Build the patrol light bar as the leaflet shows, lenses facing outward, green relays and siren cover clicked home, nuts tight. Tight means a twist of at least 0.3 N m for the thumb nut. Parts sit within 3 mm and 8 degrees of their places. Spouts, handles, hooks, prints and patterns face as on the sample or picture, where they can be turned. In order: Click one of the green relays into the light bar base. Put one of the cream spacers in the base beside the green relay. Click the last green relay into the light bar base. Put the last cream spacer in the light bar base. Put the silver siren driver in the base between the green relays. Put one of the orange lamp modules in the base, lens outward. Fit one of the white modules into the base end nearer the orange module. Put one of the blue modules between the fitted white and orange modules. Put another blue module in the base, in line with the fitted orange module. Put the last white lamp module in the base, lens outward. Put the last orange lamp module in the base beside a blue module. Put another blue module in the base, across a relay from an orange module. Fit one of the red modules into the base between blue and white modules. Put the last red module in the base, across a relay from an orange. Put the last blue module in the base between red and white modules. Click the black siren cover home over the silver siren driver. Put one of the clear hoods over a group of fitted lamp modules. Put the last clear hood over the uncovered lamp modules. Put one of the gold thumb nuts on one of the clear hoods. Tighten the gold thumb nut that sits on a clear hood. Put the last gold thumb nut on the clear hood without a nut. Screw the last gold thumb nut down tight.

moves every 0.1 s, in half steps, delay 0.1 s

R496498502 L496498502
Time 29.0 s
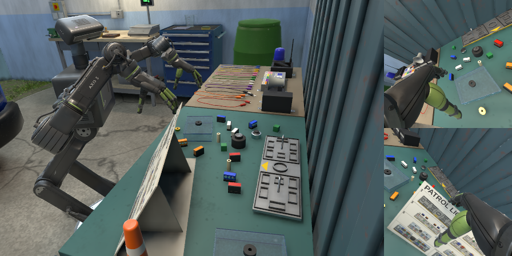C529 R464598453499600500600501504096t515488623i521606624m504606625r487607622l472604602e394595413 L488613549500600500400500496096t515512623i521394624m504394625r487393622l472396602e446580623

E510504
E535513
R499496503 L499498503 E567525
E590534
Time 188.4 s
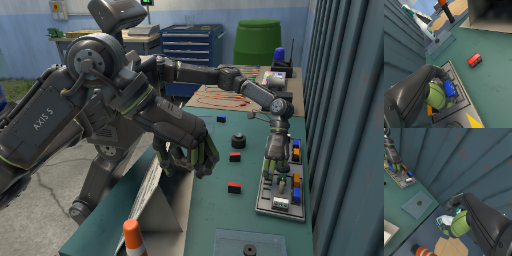C529 R492575340500600500600500495035t515522624i524572625m507572625r490540566l478539560e410574337 L559654436499600500533500594039t515479624i524425625m507425625r490458556l478459551e533596522

L499508511
L499514511
L501516508
L499514504
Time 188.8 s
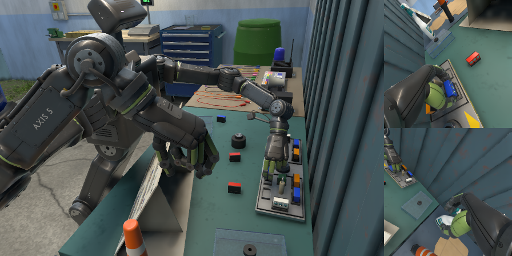C529 R492575340500600500600500495035t515522624i524572625m507572625r490540566l478539560e410574337 L560657437499600500533500594039t515479624i524425625m507425625r490458556l478459551e533598523

L499512503
L499508503
L499504503
hold
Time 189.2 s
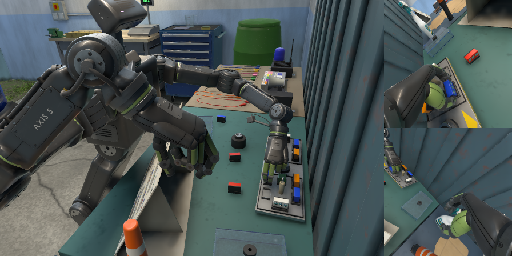C529 R492575340500600500600500495035t515522624i524572625m507572625r490540566l478539560e410574337 L560660437499600500533500595039t515479624i524425625m507425625r490458556l478459551e532599523

hold
Lt501485497i499508499m499508498
L499496503t500495500i500503500m500503500
L499494503t500501500i500499500m500499500
L499488503t500503500i500497500m500497500
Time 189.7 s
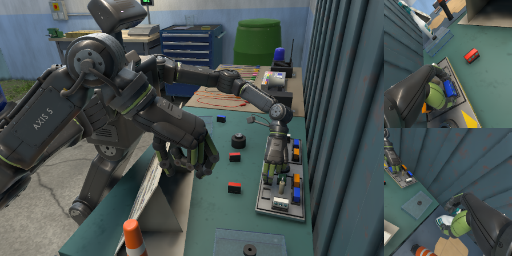C529 R492575340500600500600500495035t515522624i524572625m507572625r490540566l478539560e410574337 L560660437499600500533500595040t515480624i524425625m507425625r490458556l478459551e532599523

L499476503t500504500i500495500m500495500
L499468503t500509500i500492500m500492500r500500503l500500503e504478501
L497472503t500507500i500495500m500495500r500501504l500501503
L497478503r500502507l501502506
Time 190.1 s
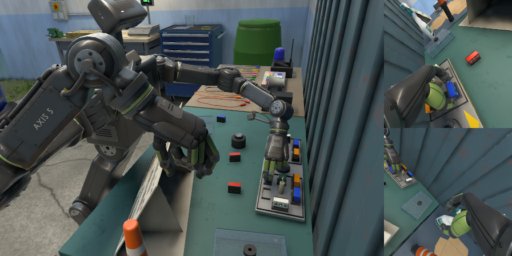C529 R492575340500600500600500495035t515522624i524572625m507572625r490540566l478539560e410574337 L560655437500600500533500595054t515487624i524418625m507418625r490458557l478459552e533595524

L499488503r500501504l500501504
Lr500500504l500500503
Lr500500502l500500502
Lr500500502
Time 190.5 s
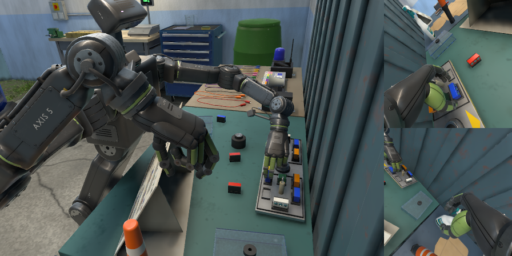C529 R492575340500600500600500495035t515522624i524572625m507572625r490540566l478539560e410574337 L560653437499600500533500595057t515489624i524417625m507417625r490459564l478460558e533595524

L497496503t500501500i500499500m500499500r500500502
L490494503500508500500l501500501
L484492501499520498500r500501501l501500501
L473490496500534500500l501500501
L464486493500544500500
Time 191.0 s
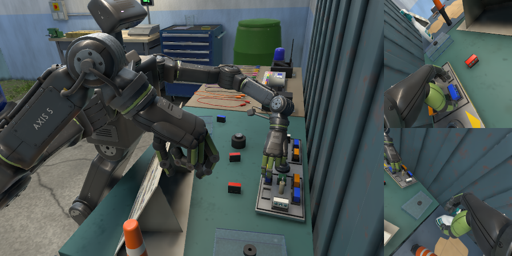C529 R492575340500600500600500495035t515522624i524572625m507572625r490540566l478539560e410574337 L557652437500600500542500591059t515490624i524416625m507416625r490460566l479461559e533595521

L460486492500550500500
L458484493500554500500
L458484493500556500500e498490450
L458486493500556500500e495486453
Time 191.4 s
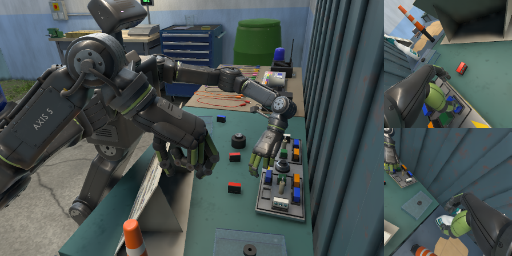C529 R492575340500600500600500495035t515522624i524572625m507572625r490540566l478539560e410574337 L549649435500600500574500567059t515490624i524416625m507416625r490460566l479461559e533594512

L456488493500554500500
L456490493500554500500
L458492495500554500500
L458494495500554500500
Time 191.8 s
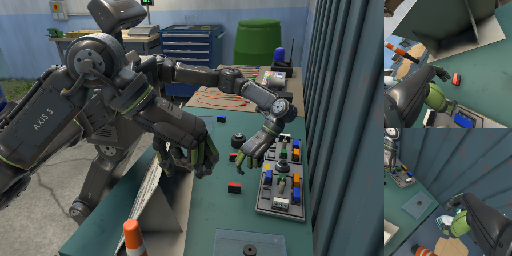C529 R492575340500600500600500495035t515522624i524572625m507572625r490540566l478539560e410574337 L539647433500600500595500531059t515490624i524416625m507416625r490460566l479461559e532593503

L458500493500554500500
L458506493500552500500e486496450
L463514495500546500500e486500456
L470520497500538500500e485506467
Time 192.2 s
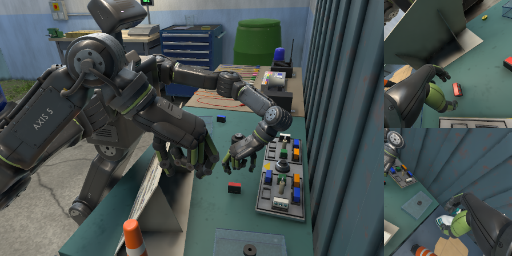C529 R492575340500600500600500495035t515522624i524572625m507572625r490540566l478539560e410574337 L531648431500600500600500491059t515490624i524416625m507416625r490460566l479461559e529593493

L481526500500524500500
L490522501500512500500
L495512504
hold
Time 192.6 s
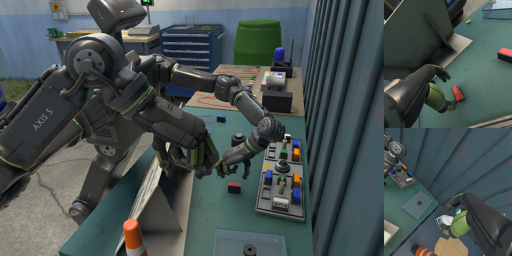C529 R492575340500600500600500495035t515522624i524572625m507572625r490540566l478539560e410574337 L527653430500600500597500474059t515490624i524416625m507416625r490460566l479461559e527595490

L499500503499500498500
L499498503
L499498503500500500500
hold
